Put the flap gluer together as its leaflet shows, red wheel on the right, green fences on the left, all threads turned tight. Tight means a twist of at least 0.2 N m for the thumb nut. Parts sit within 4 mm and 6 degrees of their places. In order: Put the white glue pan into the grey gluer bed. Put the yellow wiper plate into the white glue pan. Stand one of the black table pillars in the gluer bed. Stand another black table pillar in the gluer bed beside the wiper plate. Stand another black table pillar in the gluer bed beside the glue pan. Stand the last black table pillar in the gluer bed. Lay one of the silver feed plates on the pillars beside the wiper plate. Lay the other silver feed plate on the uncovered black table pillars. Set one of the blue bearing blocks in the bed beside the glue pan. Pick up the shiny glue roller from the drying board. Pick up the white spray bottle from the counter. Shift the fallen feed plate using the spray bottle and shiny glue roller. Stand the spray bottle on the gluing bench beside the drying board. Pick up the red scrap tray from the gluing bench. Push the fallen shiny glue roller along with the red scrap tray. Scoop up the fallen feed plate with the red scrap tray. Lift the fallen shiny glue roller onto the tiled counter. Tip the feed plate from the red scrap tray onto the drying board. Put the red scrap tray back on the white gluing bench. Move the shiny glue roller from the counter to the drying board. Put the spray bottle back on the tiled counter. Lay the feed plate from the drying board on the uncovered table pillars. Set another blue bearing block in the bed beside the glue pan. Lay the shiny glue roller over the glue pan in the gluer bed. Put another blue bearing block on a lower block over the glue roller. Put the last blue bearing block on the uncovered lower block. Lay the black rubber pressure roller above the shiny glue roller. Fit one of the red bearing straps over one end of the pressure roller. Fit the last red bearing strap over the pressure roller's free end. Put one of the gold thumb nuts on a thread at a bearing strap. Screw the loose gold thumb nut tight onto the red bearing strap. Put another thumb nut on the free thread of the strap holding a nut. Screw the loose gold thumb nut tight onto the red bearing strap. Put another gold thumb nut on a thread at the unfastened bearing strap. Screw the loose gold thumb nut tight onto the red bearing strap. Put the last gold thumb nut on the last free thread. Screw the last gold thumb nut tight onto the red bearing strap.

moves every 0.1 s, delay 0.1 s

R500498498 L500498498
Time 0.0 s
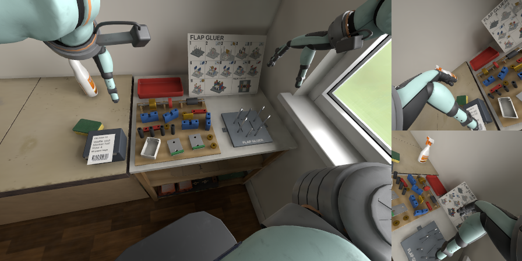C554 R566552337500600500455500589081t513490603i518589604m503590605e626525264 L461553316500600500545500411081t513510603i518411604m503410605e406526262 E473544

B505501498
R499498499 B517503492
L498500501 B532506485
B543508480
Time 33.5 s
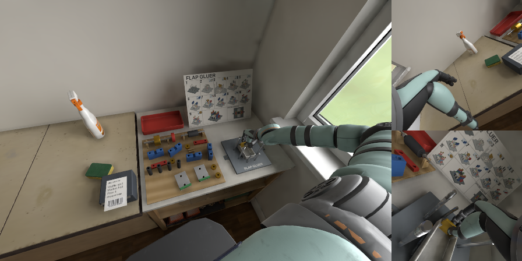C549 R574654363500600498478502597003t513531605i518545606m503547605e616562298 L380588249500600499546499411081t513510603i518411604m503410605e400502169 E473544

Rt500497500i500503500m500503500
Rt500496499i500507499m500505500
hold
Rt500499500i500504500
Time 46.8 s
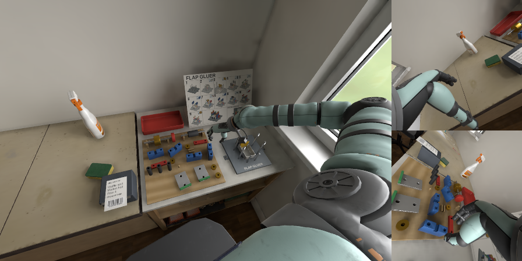C549 R529636351500600501406500534032t513517605i518562605m503562605e607555311 L380588249500600499546499411081t513510603i518411604m503410605e400502169 E473544

R447509476500505500500
R446509477500505501500
R446509476500505501500
R447509476500505500500
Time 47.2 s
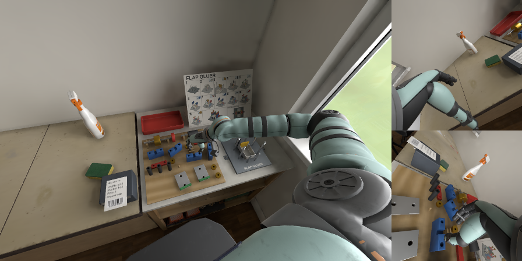C549 R505640340500600500408500540032t513517605i518562605m503562605e596571317 L380588249500600499546499411081t513510603i518411604m503410605e400502169 E473544

R451509478500505500500
R456508480500504501500
R465506483500503501500
R476504488500502500500
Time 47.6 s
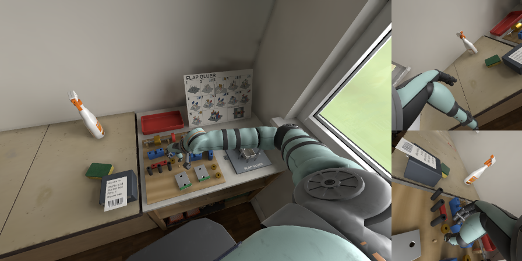C549 R484645331500600500411500546032t513517605i518562605m503562605e579587319 L380588249500600499546499411081t513510603i518411604m503410605e401502168 E473544

R487502493500501500500
R496502497
R500502499
hold
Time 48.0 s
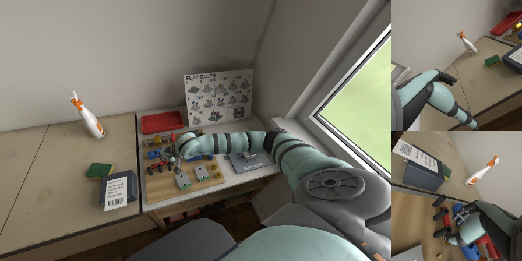C549 R478647329500600500412501548032t513517605i518562605m503562605e572592318 L380588249500600500546499411081t513510603i518411604m503410605e401502169 E473544

hold
hold
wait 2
R502499500
hold
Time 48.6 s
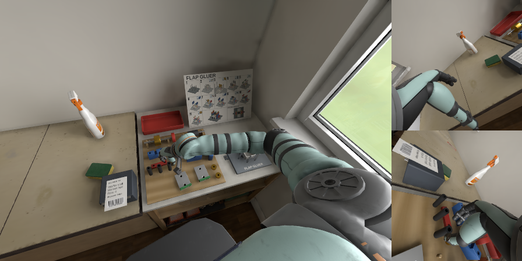C549 R478647329500600500412500548032t513517605i518562605m503562605e572592318 L380588249501600500546499411081t513510603i518411604m503410605e401502169 E473544

hold
hold
R502505499
R502512499
R502513500
